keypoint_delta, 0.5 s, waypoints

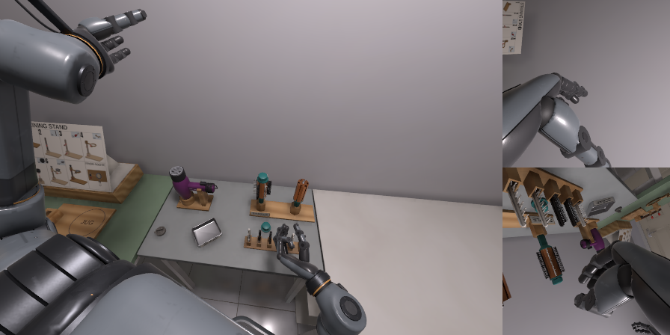R 122 523 259, 1 -25 97, -86 49 14, 17, tips 16 30 124, 25 64 125, 6 64 124, -13 40 66. L -261 56 470, 42 -17 89, 83 -32 -46, 96, tips 17 13 122, 29 -106 123, 6 -107 125, -18 -107 121. Base. Camera 759, 0 70 71, 100 0 0

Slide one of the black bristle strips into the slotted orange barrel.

R480485494510632506493613493t500500500i500500500m500500500r500500499 L501500501 B500500500
